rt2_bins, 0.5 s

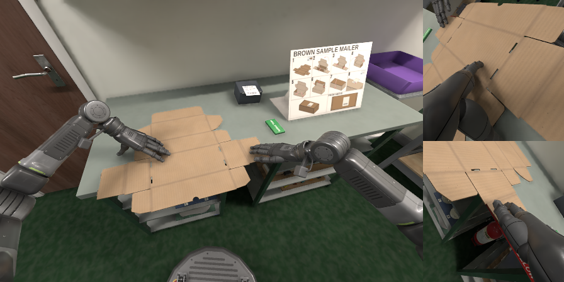R 436 -209 832, -3 -4 -100, 68 73 -5, 31, tips 56 104 74, 27 143 96, 5 156 98, -18 145 97, -40 121 88. L 454 312 839, 1 14 -99, 4 99 14, 96, tips 17 31 114, 27 -144 96, -5 -160 92, -18 -147 95, -38 -123 85. Base. Head 3 45. Camera 101 5 1357, 66 4 -75, 6 -100 0

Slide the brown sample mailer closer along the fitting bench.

0 128 128 136 128 128 128 187 128 128 128 128 128 128 128 126 130 128 128 128 128 126 130 128 128 128 129 128 127 0 128 128 128 126 131 132 140 132 134 128 127 126 128 128 128 128 128 128 128 128
